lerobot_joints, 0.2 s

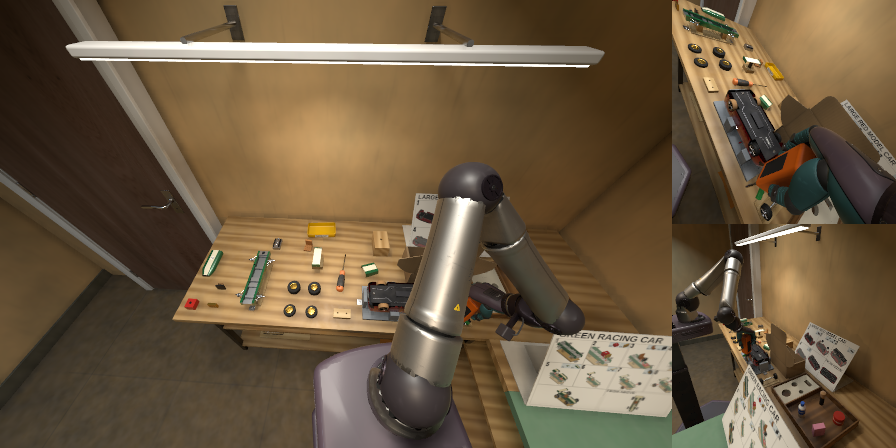R joints 30 52 -60 119 -98 -84 23, 235 -300 242, 2 -1 -100, 94 34 1, 36, tips 16 20 124, 21 71 125, 5 71 126, -13 70 122, -28 67 109. Torso joints 861. Base. Camera 20 140 926, 67 -10 -73, -15 -99 0
{"j1.pos": 30.4, "j2.pos": 51.7, "j3.pos": -60.3, "j4.pos": 118.9, "j5.pos": -98.0, "j6.pos": -83.6, "j7.pos": 23.1, "grip.pos": 37, "thumb_x.pos": 15.7, "thumb_y.pos": 20.5, "thumb_z.pos": 124.3, "index_x.pos": 21.5, "index_y.pos": 71.4, "index_z.pos": 125.3, "middle_x.pos": 4.6, "middle_y.pos": 71.4, "middle_z.pos": 125.7, "ring_x.pos": -12.9, "ring_y.pos": 69.6, "ring_z.pos": 121.8, "little_x.pos": -28.1, "little_y.pos": 67.4, "little_z.pos": 109.2, "t1.pos": 860.6, "forward.pos": 0.0, "left.pos": 0.0, "turn_left.pos": 0.0}

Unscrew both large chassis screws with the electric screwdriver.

{"j1.pos": 22.4, "j2.pos": 47.3, "j3.pos": -61.9, "j4.pos": 113.8, "j5.pos": -104.6, "j6.pos": -85.5, "j7.pos": 28.2, "grip.pos": 22, "thumb_x.pos": 16.8, "thumb_y.pos": 54.6, "thumb_z.pos": 113.3, "index_x.pos": 20.7, "index_y.pos": 53.0, "index_z.pos": 120.2, "middle_x.pos": 4.8, "middle_y.pos": 60.5, "middle_z.pos": 122.5, "ring_x.pos": -12.0, "ring_y.pos": 64.1, "ring_z.pos": 120.3, "little_x.pos": -28.0, "little_y.pos": 67.3, "little_z.pos": 109.2, "t1.pos": 860.6, "forward.pos": -0.2, "left.pos": 0.0, "turn_left.pos": 0.0}
